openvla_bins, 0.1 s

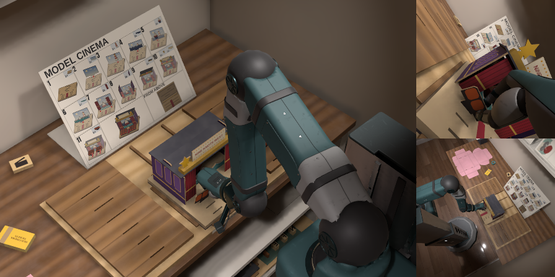R 3 134 1694, -2 31 95, -67 -71 22, 0, tips 14 41 124, 16 54 125, 7 45 62. Base. Camera 1380, 0 -69 -73

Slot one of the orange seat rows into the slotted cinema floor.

128 128 128 128 128 128 0 128 128 128 128 128 128 128 128 128 128 128 128
